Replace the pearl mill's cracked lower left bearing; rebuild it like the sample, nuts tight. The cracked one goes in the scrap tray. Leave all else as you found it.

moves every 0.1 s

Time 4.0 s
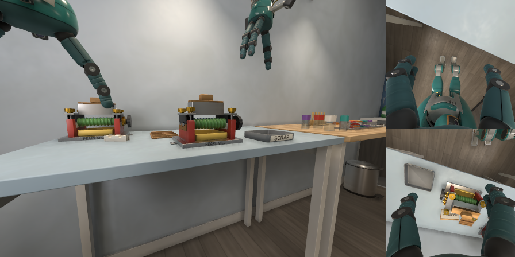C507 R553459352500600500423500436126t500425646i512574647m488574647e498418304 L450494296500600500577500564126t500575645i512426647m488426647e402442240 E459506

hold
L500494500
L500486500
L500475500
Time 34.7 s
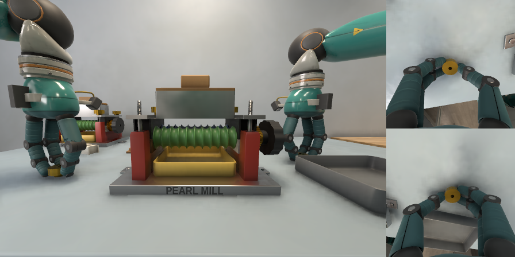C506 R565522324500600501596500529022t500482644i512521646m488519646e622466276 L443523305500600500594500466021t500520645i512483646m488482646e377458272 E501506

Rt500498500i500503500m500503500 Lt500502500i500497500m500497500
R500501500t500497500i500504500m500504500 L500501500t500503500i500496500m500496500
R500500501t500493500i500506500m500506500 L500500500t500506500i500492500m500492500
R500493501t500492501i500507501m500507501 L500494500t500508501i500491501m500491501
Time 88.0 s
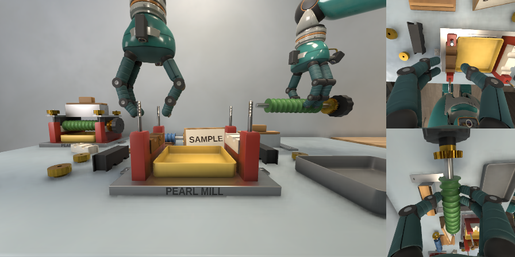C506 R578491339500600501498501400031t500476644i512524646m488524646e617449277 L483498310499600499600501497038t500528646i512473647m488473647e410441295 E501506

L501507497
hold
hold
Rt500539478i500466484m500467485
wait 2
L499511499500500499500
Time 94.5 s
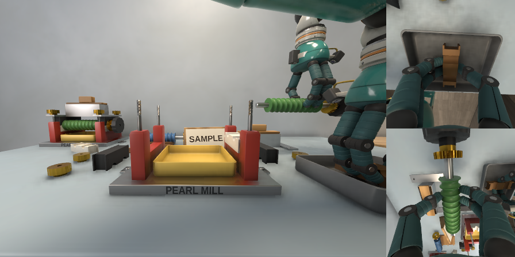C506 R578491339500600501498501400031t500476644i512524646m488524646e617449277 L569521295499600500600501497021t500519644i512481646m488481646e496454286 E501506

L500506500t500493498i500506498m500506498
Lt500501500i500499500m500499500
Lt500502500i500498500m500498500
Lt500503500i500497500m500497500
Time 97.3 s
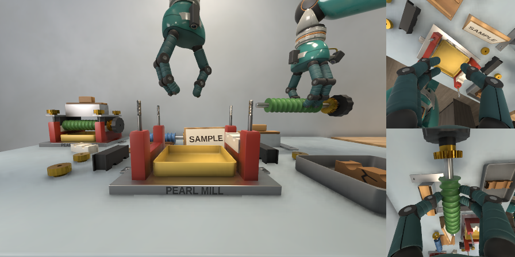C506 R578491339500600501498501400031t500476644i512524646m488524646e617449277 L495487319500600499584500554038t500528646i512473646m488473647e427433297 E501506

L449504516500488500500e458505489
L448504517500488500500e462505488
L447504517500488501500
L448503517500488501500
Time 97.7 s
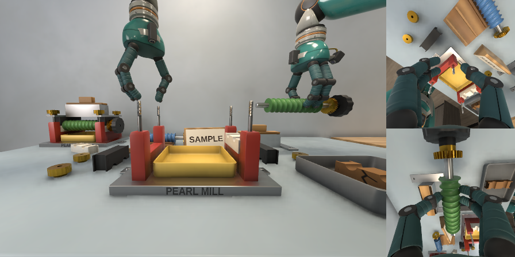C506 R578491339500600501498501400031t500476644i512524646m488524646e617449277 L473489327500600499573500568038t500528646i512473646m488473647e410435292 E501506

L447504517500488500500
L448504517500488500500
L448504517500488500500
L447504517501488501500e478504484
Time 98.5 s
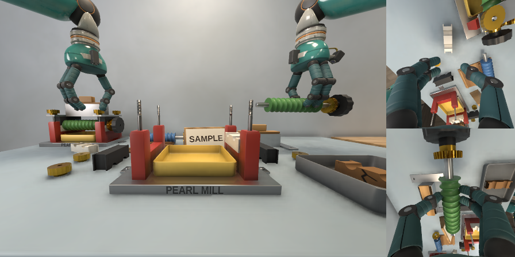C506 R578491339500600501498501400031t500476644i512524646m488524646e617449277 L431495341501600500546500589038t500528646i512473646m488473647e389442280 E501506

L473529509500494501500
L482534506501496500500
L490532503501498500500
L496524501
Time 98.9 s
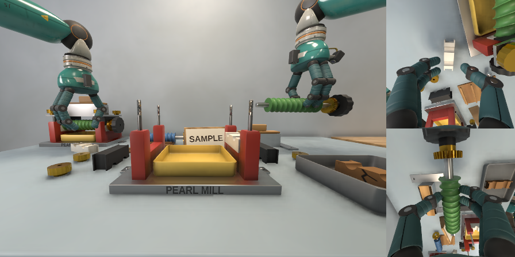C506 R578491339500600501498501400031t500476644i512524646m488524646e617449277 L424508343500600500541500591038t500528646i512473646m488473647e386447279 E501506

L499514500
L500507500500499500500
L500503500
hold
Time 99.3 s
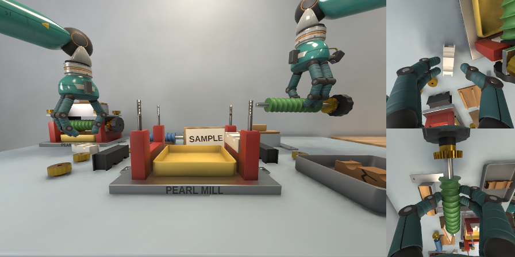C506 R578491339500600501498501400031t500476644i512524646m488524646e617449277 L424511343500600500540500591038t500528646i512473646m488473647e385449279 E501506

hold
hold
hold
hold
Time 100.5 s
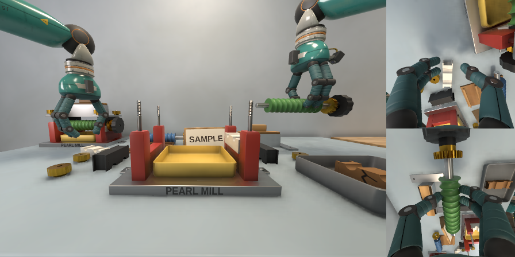C506 R578491339500600501498501400031t500476644i512524646m488524646e617449277 L427511340499600500542500591038t500528646i512473646m488473647e385447279 E501506

hold
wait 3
L506500496
L513500492
L519500488500500499500
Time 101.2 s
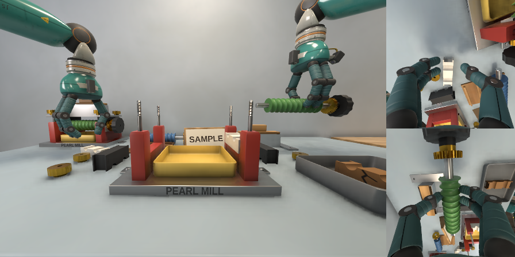C506 R578491339500600501498501400031t500476644i512524646m488524646e617449277 L430511339500600500542500591038t500528646i512473646m488473647e386447279 E501506

L521500487
L518499489
L513499492500499500500
L507500495
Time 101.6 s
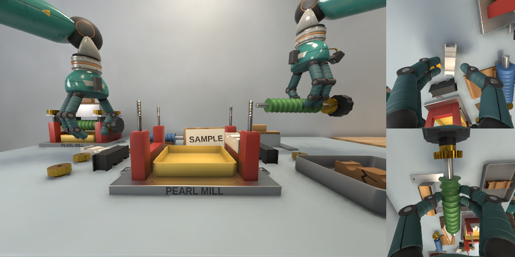C506 R578491339500600501498501400031t500476644i512524646m488524646e617449277 L437511334500600500542500591038t500528646i512473646m488473647e386447279 E501506

L504500497
hold
hold
hold
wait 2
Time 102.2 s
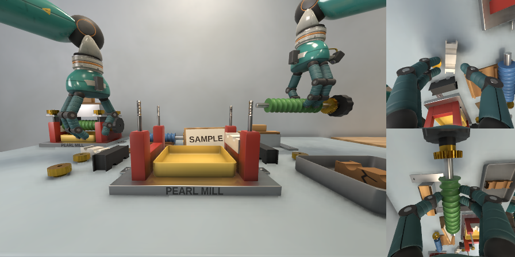C506 R578491339500600501498501400031t500476644i512524646m488524646e617449277 L438511333500600500541500591038t500528646i512473646m488473647e387446280 E501506

L495506503
L490513505
L488517506
L490518505500501500500
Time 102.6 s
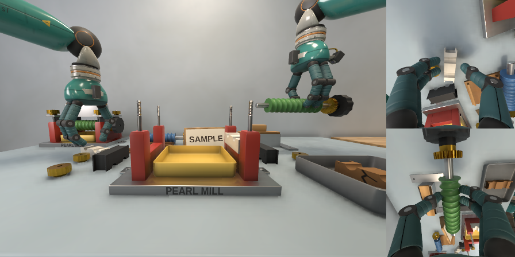C506 R578491339500600501498501400031t500476644i512524646m488524646e617449277 L434516335500600500541500591038t500528646i512473646m488473647e386448280 E501506

L494518503
L498516501t500498500i500503500m500503500
L500512500t500493498i500504499m500504499
L500507499t500496500i500503500m500503500
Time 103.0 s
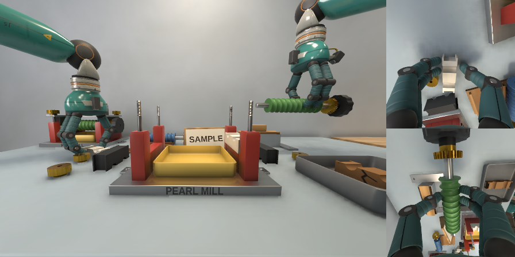C506 R578491339500600501498501400031t500476644i512524646m488524646e617449277 L434522336500600500542500591032t500525645i512475646m488475646e385451280 E501506

L500503499t500495500i500510500m500505500
Lt500496501i500503501
Lt500495500i500504500m500505500
Lt500499500i500501500m500505500
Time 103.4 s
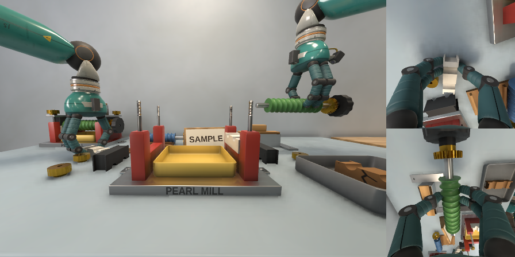C506 R578491339500600501498501400031t500476644i512524646m488524646e617449277 L434523336500600500542500591025t500521646i512479647m488479647e385451280 E501506

Lt500498500m500501500
Lt500482493i500513496m500512496
Lt500468483i500524490m500523490
Lt500464479i500529487m500528487
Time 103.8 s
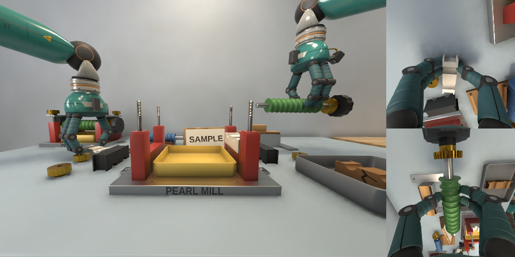C506 R578491339500600501498501400031t500476644i512524646m488524646e617449277 L434523336500600500542500591021t500518645i512480647m488480647e385451280 E501506

Lt500469482i500527488m500526488
Lt500470484
Lt500471485m500526489
L500498500i500526489
L500491500
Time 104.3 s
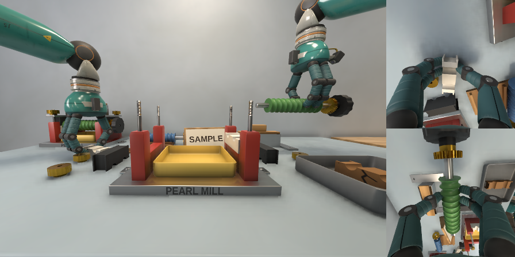C506 R578491339500600501498501400031t500476644i512524646m488524646e617449277 L434522336500600500542500591020t500517645i512480647m488480646e385451280 E501506

L501481499500501500500e502490498
L508473496500505500500
L517468493500511500500
L529469488500520500500t500472486m500525489
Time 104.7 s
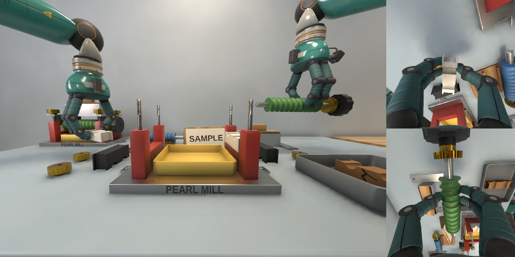C506 R578490339500600501498501400031t500476644i512524646m488524646e617449277 L439510334500600500552500585020t500517645i512480647m488480646e387447280 E501506

L539472483499526500500
L544473481500529500500
L544473481500529499500
L544473481500530499500i500525489e523486513
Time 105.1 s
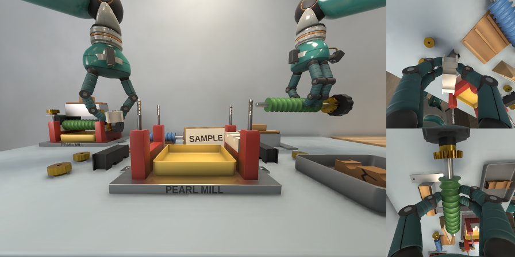C506 R578490339500600501498501400031t500476644i512524646m488524646e617449277 L457498326501600500583500555020t500518645i512480646m488480646e393442284 E501506

L544473481499530500500e524484512
L544473481499529500500
L542475482500529500500
L539480483500527499500
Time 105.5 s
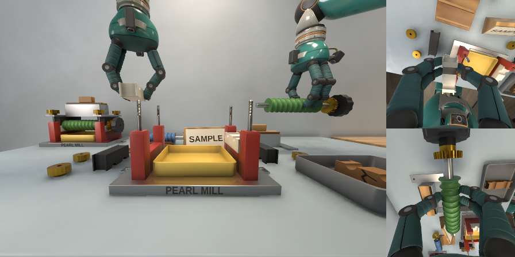C506 R578491339500600501498501400031t500476644i512524646m488524646e617449277 L475488318500600500599500514020t500518645i512480646m488480646e405436290 E501506

L533488486499522499500
L520509492500513500500
L508528496500506500500e503509506
L501532499e497511504
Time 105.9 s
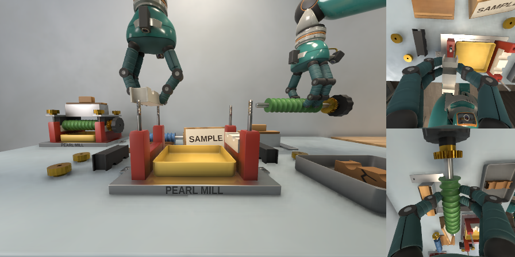C506 R578491339500600501498501400031t500476644i512524646m488524646e617449277 L483493314500600499600500496020t500518645i512480646m488480646e411437293 E501506

L500524500e497509503
Rt500538480i500465482 L500514500
L500507500
L500503500
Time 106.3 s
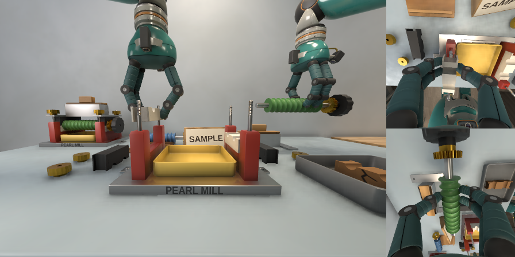C506 R578491339500600501498501400031t500476644i512524646m488524646e617449277 L483499314500600499600499497020t500518645i512480646m488480646e411440295 E501506

hold
Lt500473486
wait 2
L500501500500499501500
L500503501500499504500
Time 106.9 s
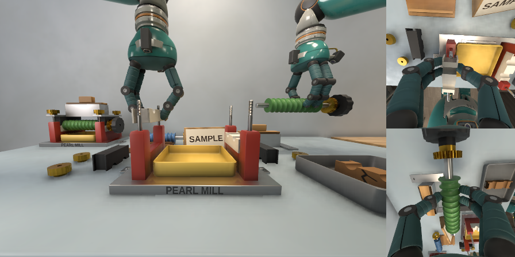C506 R578491339500600501498501400031t500476644i512524646m488524646e617449277 L483499314499600499600501498020t500518645i512480646m488480646e411440295 E501506

L501505501499499505500
L501505500
L500506499
L499506500
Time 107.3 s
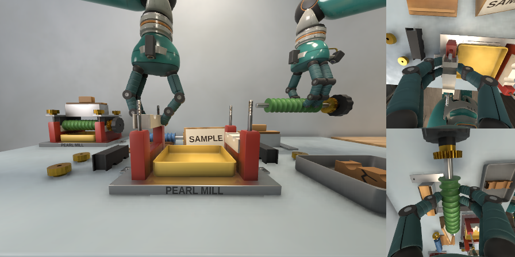C506 R578491339500600501498501400031t500476644i512523646m488524646e617449277 L483502314496600498600504498020t500518645i512480646m488480646e414440296 E501506

L499505500
L500505500
L500506500
L500506499
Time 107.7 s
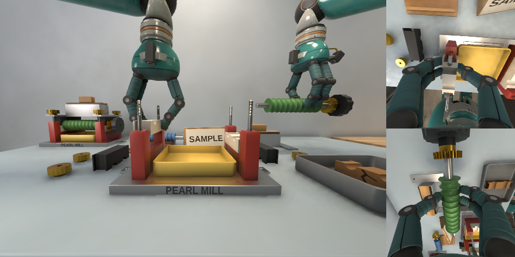C506 R578491339500600501498501400031t500476644i512523646m488524646e617449277 L483504315496600498600504498020t500518645i512480646m488480646e414442297 E501506

L500506499
L500505500
L500505500
L500505500
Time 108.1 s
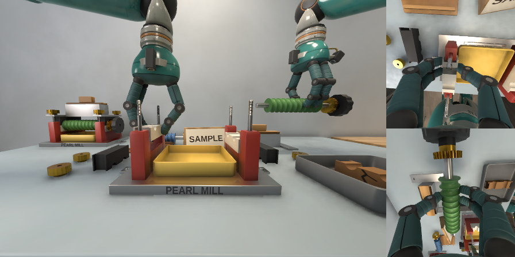C506 R578491339500600501498501400031t500476644i512523646m488524646e617449277 L483507314496600498600504498020t500518645i512480646m488480646e414443297 E501506

L500506500
L499506500
L499505500
L499505500
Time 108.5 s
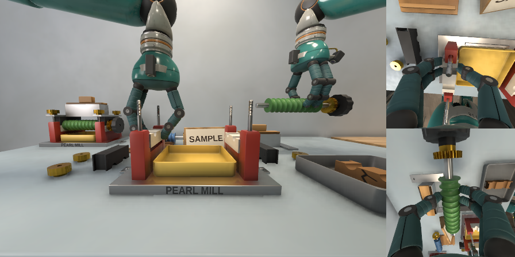C506 R578491339500600501498501400031t500476644i512523646m488524646e617449277 L483509315496600498600504498020t500518645i512481646m488480646e413444297 E501506

L499506499
L499506499
L499504500
Li500526488m500526488
L500502500
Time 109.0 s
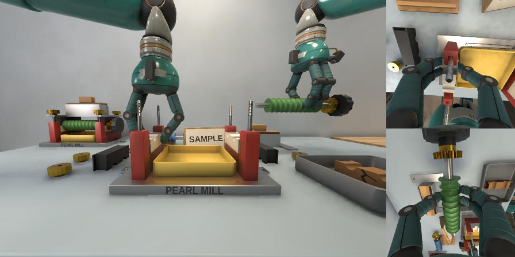C506 R578491339500600501498501400031t500476644i512523646m488524646e617449277 L483511314496600498600504498020t500518645i512481646m488481646e413445298 E501506

hold
Lt500471486i500527488m500526488
R498494499 Lt500483494i500515495m500515495
R495483497 L500503500t500498500i500502500m500502500
R485477493 Lt500501500i500499500m500499500
R470482485 Lt500502500i500498500m500498500
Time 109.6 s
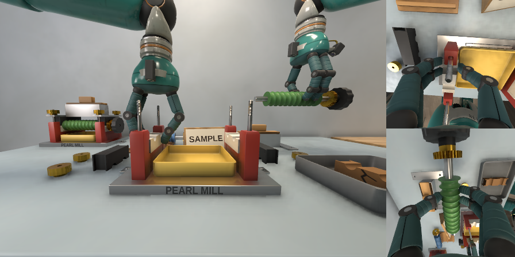C506 R575485338500600501498501400031t500476644i512523646m488524646e616447278 L483511314496600498600504498023t500519645i512479647m488479647e413445298 E501506

R458491479 Lt500503500i500497500m500497500
R452496476 L499500500t500507500i500494500m500494500
R450498474 L500493500t500508500i500494500m500494500
R450499474e483491511 L501482500500499500500t500506500i500496500m500496500
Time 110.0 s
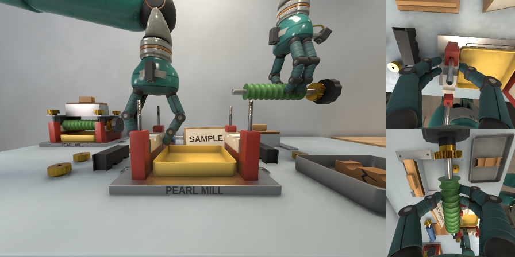C506 R556483328500600501498501400031t500476644i512523646m488524646e611445281 L483511314496600498600504498034t500526645i512474647m488474647e413445298 E501506

R450499474499500500500 L500474503500492500500
R451499474 L498471509500478499500
R451499474 L496477520501468499500i500499500e501487495
R450499474 L495489533501463499500e505493499
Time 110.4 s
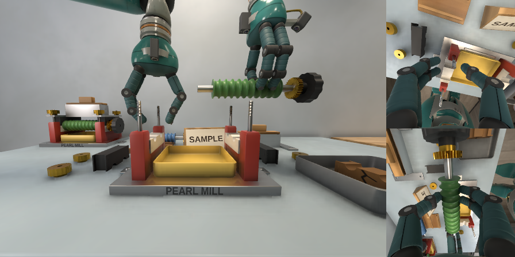C506 R534484317500600501498501400031t500476644i512523646m488524646e601441288 L482500319497600497596503526039t500529645i512473647m488473647e414440296 E501506

R451500475 L493501542501463499500t500501500m500499500e508501504
R452501476 L492508547501463500500e511506507
R460509479 L491510548501463500500i500499500e512507507
R475524487 L491511547501464500500
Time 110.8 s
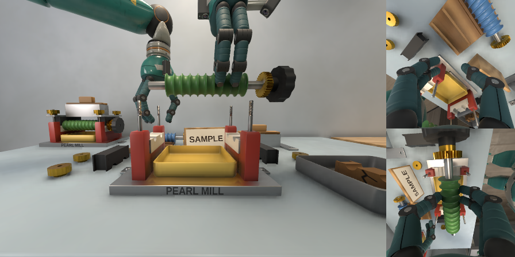C506 R514486307500600501498501400031t500476644i512523646m488524646e587438294 L479502338499600497568503574040t500529645i512472647m488472647e418441298 E501506

R488531494500501500500 L492510549502464500500
R497528498 L493510549503463500500
R500519500 L493509544502467500500t500501500m500499500
R501510500 L494507534502474500500
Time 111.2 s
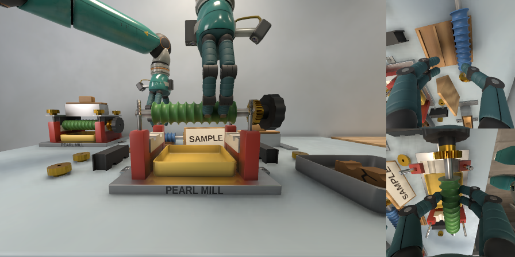C506 R511497305500600501498501400031t500476644i512523646m488524646e585443297 L476506359500600498521501598041t500530645i512471647m488472647e428446303 E501506

R501504500 L496505522502482500500
L498502513501490500500
L500501507501495500500
hold
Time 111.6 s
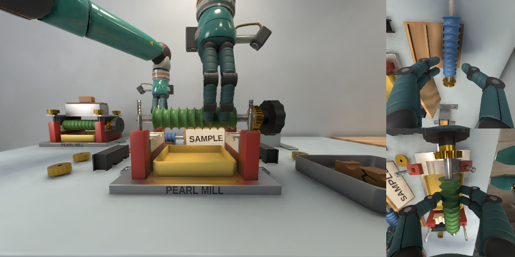C506 R511499305500600501498501400031t500476644i512523646m488524646e585444297 L475508366500600500502500600042t500530645i512471647m488471647e433449304 E501506

hold
hold
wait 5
R501498499
hold
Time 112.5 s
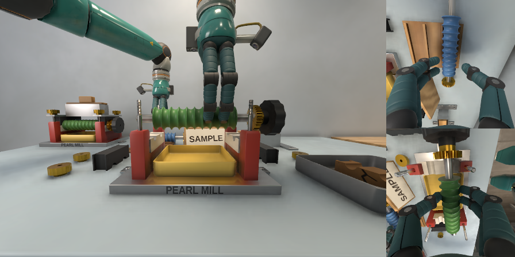C506 R511499305500600501498501400031t500476644i512523646m488524646e585444297 L475508366500600500502500600042t500530645i512471647m488471647e433449304 E501506

hold
hold
R500500500500500501500 L499500500
R501502499500500504500
R502503498500500506500 L500500500
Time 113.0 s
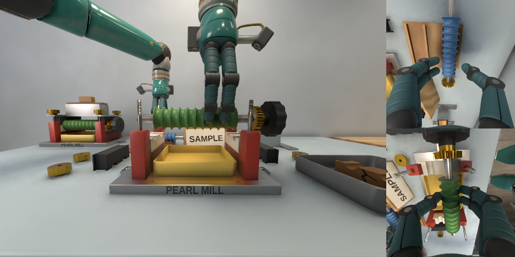C506 R511499305497600501498501400031t500476644i512523646m488524646e587445296 L475508366500600500502500600042t500530645i512471647m488471647e433449304 E501506

R503502499500500507500
R502502500500500505500
R500502500
R499502500
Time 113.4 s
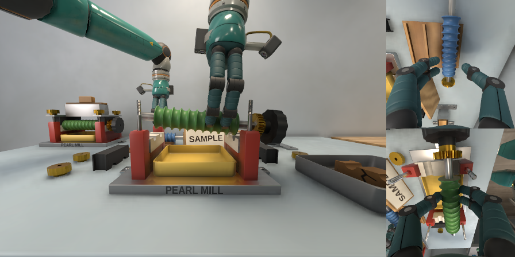C506 R512501305490600501498501400031t500476644i512523646m488524646e591447295 L475508366500600500502500600042t500530645i512471647m488471647e433449304 E501506

R498502500
R497502500e499497500
R498502500
R501501500
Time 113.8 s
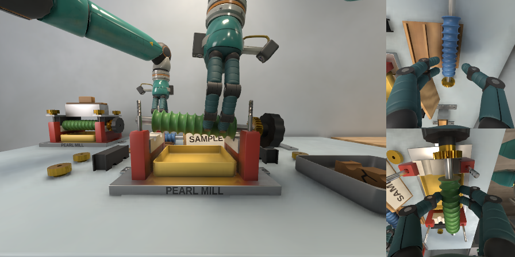C506 R511502305490600501498501400031t500476644i512523646m488524646e591447296 L475508366500600500502500600042t500530645i512471647m488471647e433449304 E501506

R504502500
R504502500
R502502500500500499500
R501503499500500498500
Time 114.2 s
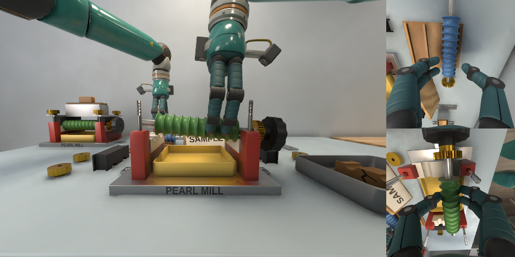C506 R512504305491600501498501400031t500476644i512523646m488524646e591448295 L475508366500600500502500600042t500530645i512471647m488471647e433449304 E501506

R500504499500500497500
R499504500500500496500
R499504500500500496500
R499505500500500496500
